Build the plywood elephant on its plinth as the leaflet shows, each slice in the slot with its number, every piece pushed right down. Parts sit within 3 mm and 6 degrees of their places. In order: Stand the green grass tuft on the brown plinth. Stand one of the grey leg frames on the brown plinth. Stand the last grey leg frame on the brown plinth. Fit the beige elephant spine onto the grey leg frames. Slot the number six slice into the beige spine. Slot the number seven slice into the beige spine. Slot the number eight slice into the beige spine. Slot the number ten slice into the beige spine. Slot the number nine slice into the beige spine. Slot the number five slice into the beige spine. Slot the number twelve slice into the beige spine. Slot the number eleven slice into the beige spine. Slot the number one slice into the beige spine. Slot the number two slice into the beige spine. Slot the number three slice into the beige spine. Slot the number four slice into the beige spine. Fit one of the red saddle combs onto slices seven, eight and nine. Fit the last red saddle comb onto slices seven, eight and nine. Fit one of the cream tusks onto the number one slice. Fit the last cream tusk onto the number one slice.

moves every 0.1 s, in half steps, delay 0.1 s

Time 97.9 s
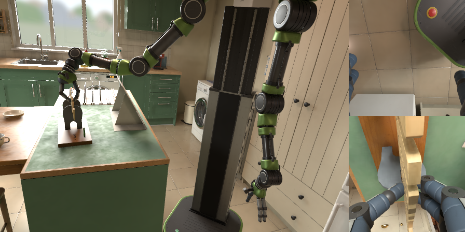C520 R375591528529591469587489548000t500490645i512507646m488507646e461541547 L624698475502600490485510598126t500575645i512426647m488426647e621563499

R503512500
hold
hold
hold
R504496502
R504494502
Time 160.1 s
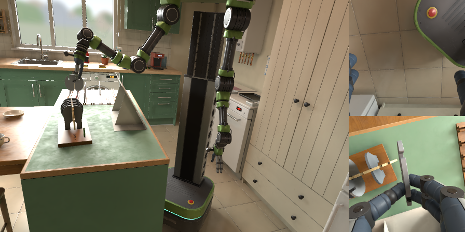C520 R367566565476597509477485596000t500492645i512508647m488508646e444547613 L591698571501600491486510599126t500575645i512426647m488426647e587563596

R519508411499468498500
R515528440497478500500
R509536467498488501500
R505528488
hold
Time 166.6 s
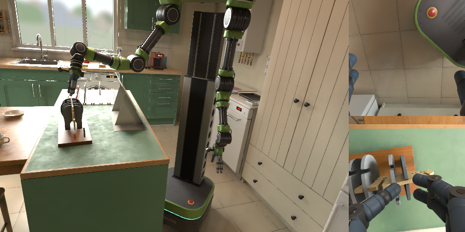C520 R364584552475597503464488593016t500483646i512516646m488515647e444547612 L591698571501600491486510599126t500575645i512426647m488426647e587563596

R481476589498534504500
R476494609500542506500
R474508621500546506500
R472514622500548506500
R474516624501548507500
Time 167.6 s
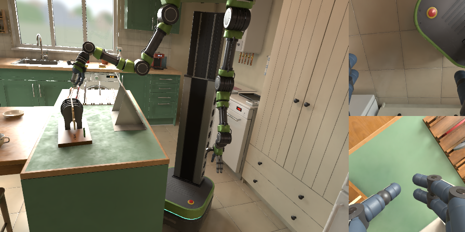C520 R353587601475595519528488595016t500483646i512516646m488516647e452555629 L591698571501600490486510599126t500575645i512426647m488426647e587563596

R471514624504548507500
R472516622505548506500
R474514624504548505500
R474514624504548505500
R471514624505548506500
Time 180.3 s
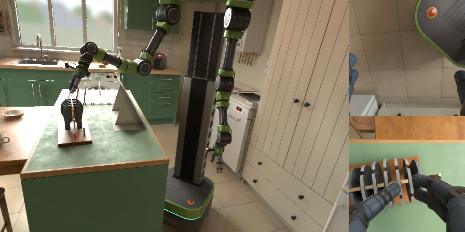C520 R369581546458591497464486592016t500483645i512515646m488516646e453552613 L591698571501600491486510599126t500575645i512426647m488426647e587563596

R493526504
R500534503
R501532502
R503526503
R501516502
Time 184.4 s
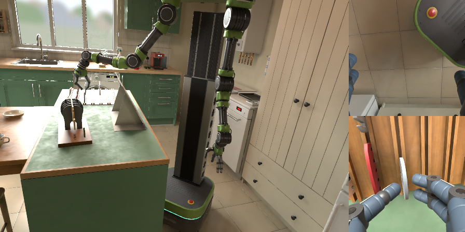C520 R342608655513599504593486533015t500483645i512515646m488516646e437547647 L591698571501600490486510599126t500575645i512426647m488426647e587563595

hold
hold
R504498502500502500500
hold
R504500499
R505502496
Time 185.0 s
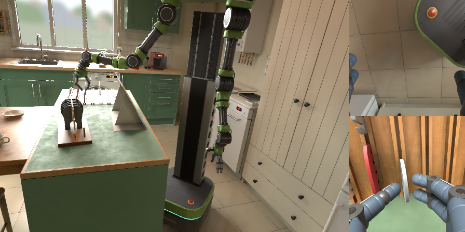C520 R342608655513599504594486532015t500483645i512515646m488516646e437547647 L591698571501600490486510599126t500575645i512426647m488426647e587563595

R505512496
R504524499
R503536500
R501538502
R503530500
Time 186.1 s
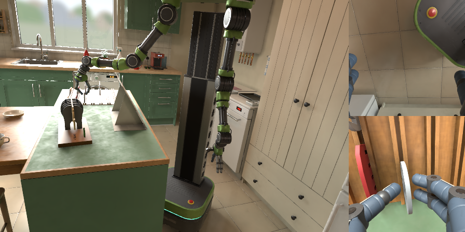C520 R342616654513599504594486532015t500483645i512515646m488516646e436547646 L591698571501600490486510599126t500575645i512426647m488426647e587563595

R503498500
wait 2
Rt500504500i500496500m500495500
hold
R503498500t500504500i500496500
Rt500504500i500496500m500495500
Rt500504500i500496500m500495500
Rt500504500i500496500m500495500
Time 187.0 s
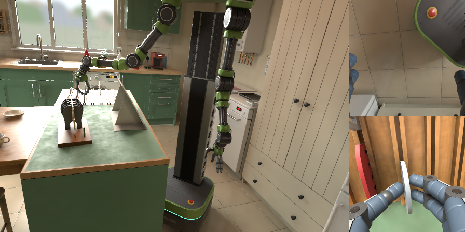C520 R342616654513599504594486532004t500488645i512510646m488510647e436547646 L591698571501600490486510599126t500575645i512426647m488426647e587563595

Rt500499500i500495500m500499500
Rt500505498i500497499m500496498
Rt500514493i500490495m500489495
Rt500523487i500485491m500483491
R503496500t500524486i500483491m500482491
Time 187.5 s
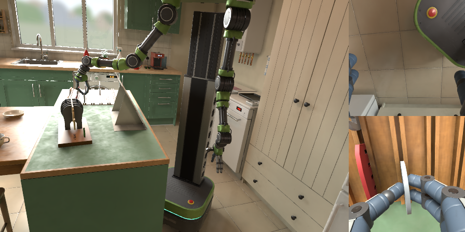C520 R342616654513599504594486532001t500490644i512508646m488508646e436547646 L591698571501600490486510599126t500575645i512426647m488426647e587563595

R503490500t500523487
R504484502t500522488m500481491
R504476502
R503464497
R505444491500496500500
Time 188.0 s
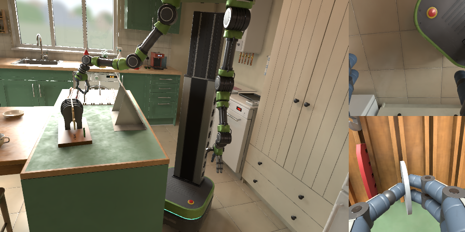C520 R342613654513599504594486532000t500491644i512508646m488508646e437547646 L591698571501600490486510599126t500575645i512426647m488426647e587563595

R510434468500490500500
R520436439500478500500
R527446407500468500500
R534454388500460500500
R535454377500456500500
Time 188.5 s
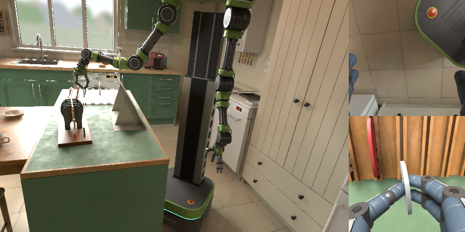C520 R346601641512599507587487547000t500491644i512508646m488508646e441550642 L591698571501600490486510599126t500575645i512426647m488426647e587563595

R535456374499456498500
R535456374499456498500
R536456375499456498500
R536456375500454500500
R536456375500454500500
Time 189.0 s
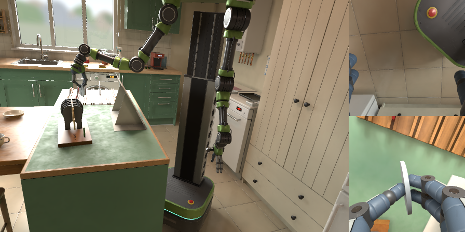C520 R352592614509599510568486572000t500491644i512508646m488508646e443551633 L591698571502600491486510599126t500575645i512426647m488426647e587563595

R538456374500456500500
R538456374499456498500
R536456375499456498500
R535454374499456498500
R537456373500456500500
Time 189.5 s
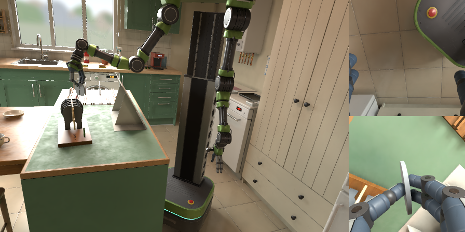C520 R359583587505599513540486590000t500491644i512508646m488508646e442549623 L591698571501600491486510599126t500575645i512426647m488426647e587563596

R538456374500456500500
R538456374500456500500
R536454375499454498500t500521489i500482491m500481490
R538458374499454498500
R538464374500454500500
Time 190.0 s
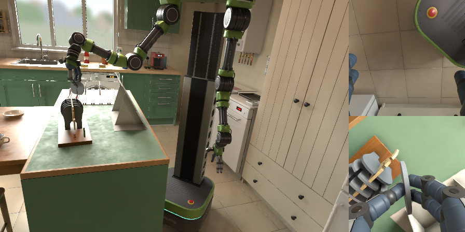C520 R366574560501599515509485599000t500491644i512508646m488508646e439543610 L591698571501600491486510599126t500575645i512426647m488426647e587563596

R538470371498454501500
R537474370498454501500
R537478370497454500500
R538480371499456498500
R536490381500458500500
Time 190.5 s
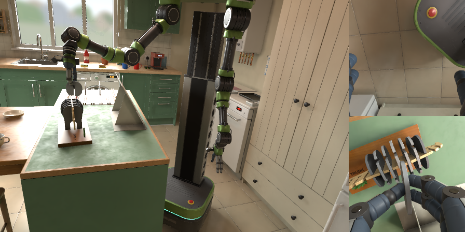C520 R374569532496599514475485596000t500491644i512508646m488508646e436533595 L591698571501600491486510599126t500575645i512426647m488426647e587563596

R532506398500464500500
R525524424498472501500
R515536453497482500500
R509534479
R503520495
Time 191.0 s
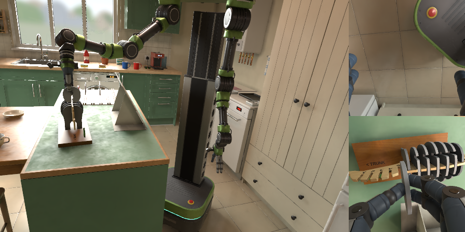C520 R378574516494599513457485589000t500491644i512508646m488508646e435524586 L591698571501600491486510599126t500575645i512426647m488426647e587563596

hold
hold
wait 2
R501502502
R503506503
R503514503500498500500
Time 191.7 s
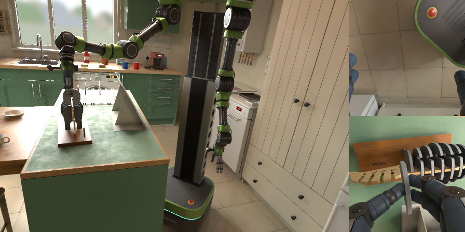C520 R378576516494599513457486589000t500491644i512508646m488508646e435524586 L591698571501600491486510599126t500575645i512426647m488426647e587563596

R503518503
R501514502
R501506502
hold
hold
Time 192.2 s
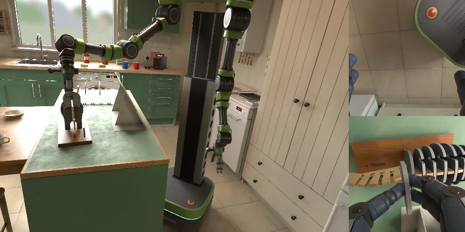C520 R378579516494599513456486589000t500491644i512508646m488508646e435525586 L591698571501600491486510599126t500575645i512426647m488426647e587563596

R503510503
R503524503
R504538502500502497500
R503544500
R501542502
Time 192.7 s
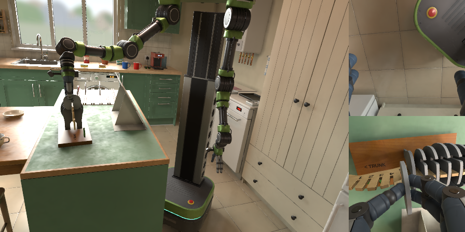C520 R378584516495599513457486589000t500491644i512508646m488508646e435524586 L591698571501600491486510599126t500575645i512426647m488426647e587563596

R501536502
R503528503
R504522502
hold
hold
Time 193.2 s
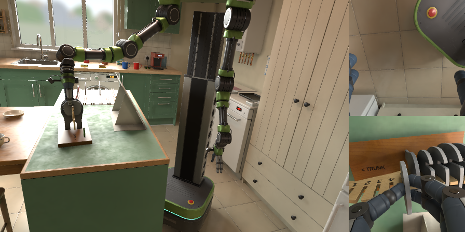C520 R378591516495599513457486589000t500491644i512508646m488508646e434523585 L591698571501600490486510599126t500575645i512426647m488426647e587563596

R501498502
Rt500520490m500480490
hold
hold
R503498503t500511496i500490496m500490496
R504500502t500501500i500499500m500500501
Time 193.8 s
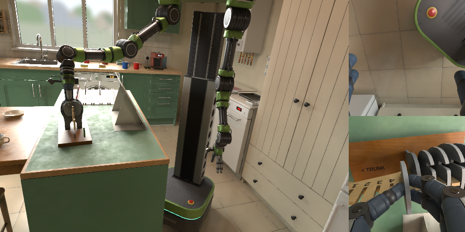C520 R378591516495599513457486589000t500491644i512508646m488508646e434523585 L591698571501600491486510599126t500575645i512426647m488426647e587563596

Rt500499500i500502500m500502500
Rt500498500i500503500m500503500
R501496502t500497499i500504499m500503499
R501492502t500496499m500503499
R501488502
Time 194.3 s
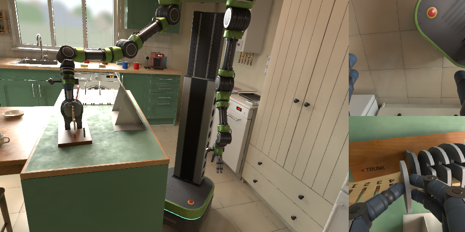C520 R378591516495599513457486589008t500487644i512512646m488512646e434523585 L591698571501600491486510599126t500575645i512426647m488426647e587563596

R503484503t500498500i500503500m500504500
R503480503t500498501i500503501
R503478503
R501474504
R501470507t500499501
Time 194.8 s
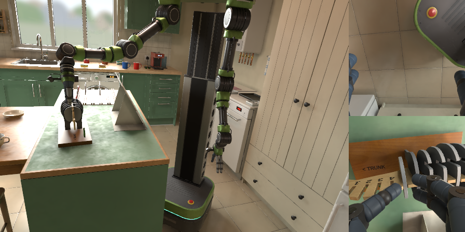C520 R378587516495599513457486589014t500484645i512515646m488515646e435524586 L591698571501600491486510599126t500575645i512426647m488426647e587563596

R499466514
R497470518
R497486521
R497504518
R500522513
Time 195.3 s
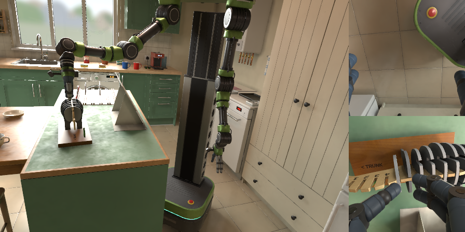C520 R377583519495599513457486589015t500483646i512515646m488515646e435526588 L591698571501600490486510599126t500575645i512426647m488426647e587563596

R501530507
R503532503
R501530502
R501524502
R501516502
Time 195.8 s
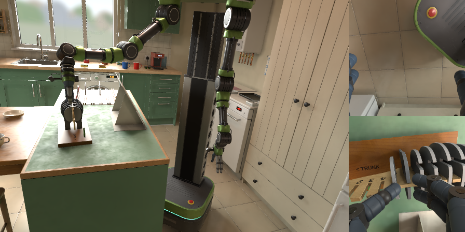C520 R377590520495599513457486589015t500483646i512515646m488515646e435526588 L591698571501600491486510599126t500575645i512426647m488426647e587563596

hold
hold
R504498502
hold
hold
hold
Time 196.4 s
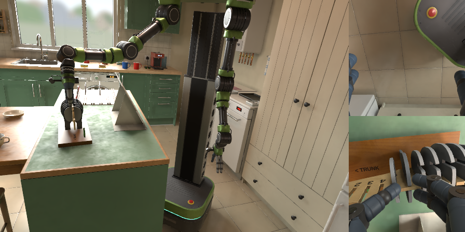C520 R377591520495599513457486589015t500483646i512515646m488515646e435526588 L591698571501600491486510599126t500575645i512426647m488426647e587563596

R504474505500498503500
R506452508500496506500
R513442513499490511500
R520450520496482517500
R522470529495476522500
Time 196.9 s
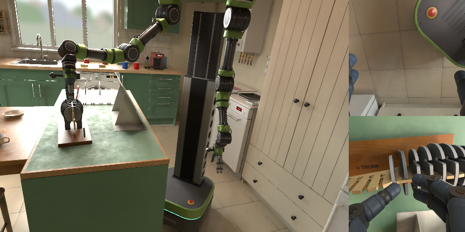C520 R378583521489599511453485587015t500483646i512515646m488515646e438531591 L591698571501600491486510599126t500575645i512426647m488426647e587563596

R521484534495472525500
R519496541498470528500
R516500544497468531500
R511502548497466531500
R506500547497464531500
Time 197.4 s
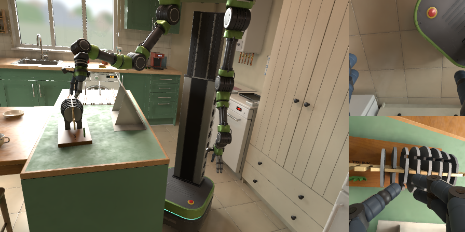C520 R381582529467594503439476576015t500483646i512515646m488515646e449544600 L591698571501600491486510599126t500575645i512426647m488426647e587563596

R501500548500464531500
R497502549500464531500
R493502548500464531500
R490502547500462531500
R489502546503462531500
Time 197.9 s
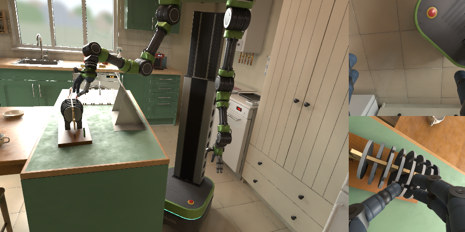C520 R379582539447584491428461557015t500483646i512515646m488515646e457553610 L591698571501600491486510599126t500575645i512426647m488426647e587563596

R487502547504462530500
R486502546504462530500
R483502545504462530500
R482502544506462529500
R479502544506462529500
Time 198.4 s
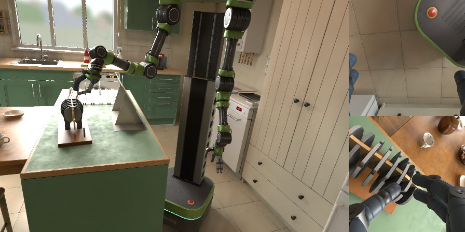C520 R375582549434570475426442532015t500483646i512515646m488515646e464557619 L591698571501600491486510599126t500575645i512426647m488426647e587563596

R479502544508462528500
R478502542509462529500
R478502542510462528500
R477500541510462528500
R477502541512462527500
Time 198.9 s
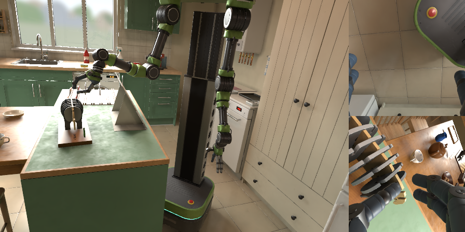C520 R371583556430560461432427510015t500483646i512515646m488515646e467560625 L591698571501600491486510599126t500575645i512426647m488426647e587563596

R475502542512462527500
R475502542512462527500
R475502542513460525500
R474504540514460522500
R474506540514460522500
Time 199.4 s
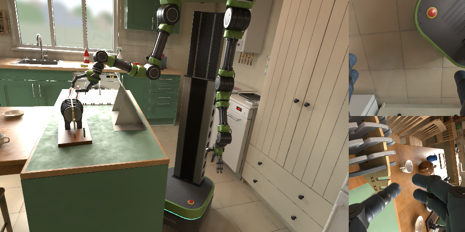C520 R365583564434551446448416485015t500483646i512515646m488515646e468560629 L591698571501600491486510599126t500575645i512426647m488426647e587563596

R472510539515462524500
R472512539516462523500
R472514539518460521500
R472512539518460521500
R472514539518460521500
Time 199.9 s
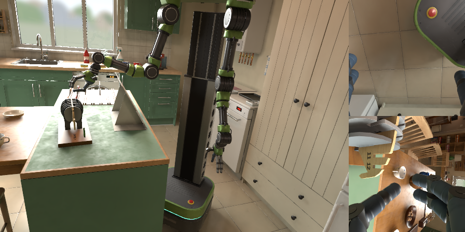C520 R359586572444548433469412463015t500483646i512515646m488515646e465560631 L591698571501600491486510599126t500575645i512426647m488426647e587563595

R472512539518462521500
R472514539520462520500
R471512537521462519500
R473512536523460518500
R473512536523460518500
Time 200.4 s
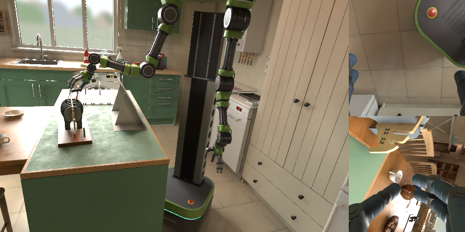C520 R352590580459552425498417444015t500483646i512515646m488515646e459558632 L591698571501600491486510599126t500575645i512426647m488426647e587563595

R471512537523460518500
R473512536523462518500
R473510536523462515500
R473512536523462515500
R473510536524460513500
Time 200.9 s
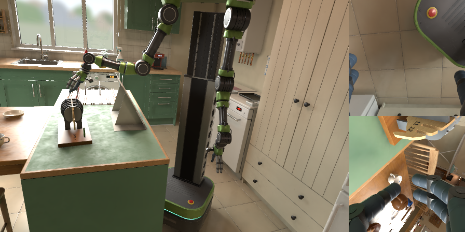C520 R347593587473560424522428435015t500483646i512515646m488515646e451555633 L591698571501600490486510599126t500575645i512426647m488426647e587563595

R473512536524460513500
R473510533527462514500
R471510534527462514500
R474510535526462512500
R474510535526462512500
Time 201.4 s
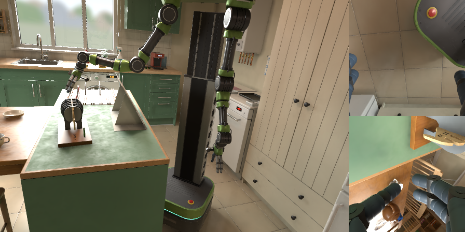C520 R341596594488571431548443433015t500483646i512515646m488515646e442550633 L591698571501600490486510599126t500575645i512426647m488426647e587563595

R474512535527462511500
R473512533529462510500
R473510533528462508500
R474510532528462508500
R476510533528462508500
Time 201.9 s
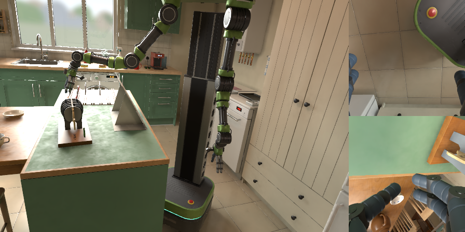C520 R335599602501583445570460440015t500483646i512515646m488515646e433544633 L591698571501600490486510599126t500575645i512426647m488426647e587563595

R477512535531462508500
R476510533531462508500
R477510532531462506500
R477510532531464506500
R479510534531464506500
